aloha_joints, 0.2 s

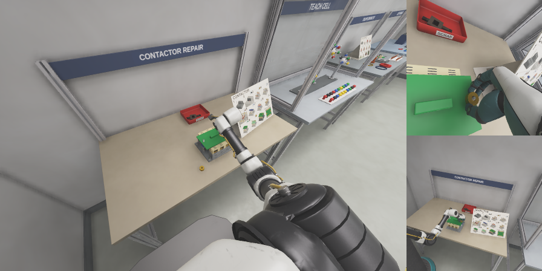R joints 19 30 86 9 -74 33, 520 -479 115, 1 1 -100, 82 -57 0, 21, tips 15 30 124, 24 65 125, 6 66 125, -10 40 58, -21 41 53. Torso joints 455. Base. Head -32 46. Camera 61 -48 708, 59 -36 -72, -52 -85 0
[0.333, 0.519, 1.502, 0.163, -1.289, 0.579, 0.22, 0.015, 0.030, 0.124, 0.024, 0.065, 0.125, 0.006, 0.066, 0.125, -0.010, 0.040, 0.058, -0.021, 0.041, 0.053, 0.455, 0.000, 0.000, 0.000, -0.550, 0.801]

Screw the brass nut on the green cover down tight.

[0.450, 0.373, 1.358, -0.208, -1.468, 0.995, 0.06, 0.016, 0.040, 0.121, 0.023, 0.058, 0.123, 0.005, 0.058, 0.122, -0.010, 0.041, 0.057, -0.021, 0.041, 0.052, 0.455, 0.000, 0.000, 0.000, -0.549, 0.801]
